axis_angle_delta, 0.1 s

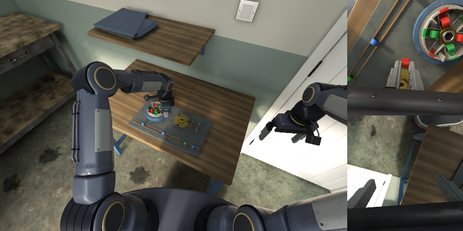R 367 -357 261, 0 0 -100, 0 100 0, 110. L 565 99 99, 0 0 -100, 98 20 0, 13. Base. Camera 47 6 785, 60 6 -80, 10 -100 0

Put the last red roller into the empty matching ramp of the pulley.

right position: 0.0 0.0 0.0
left position: 3.3 2.4 0.3; rotation: 0.00 -0.01 -1.00 17.9; gripper: 0.8
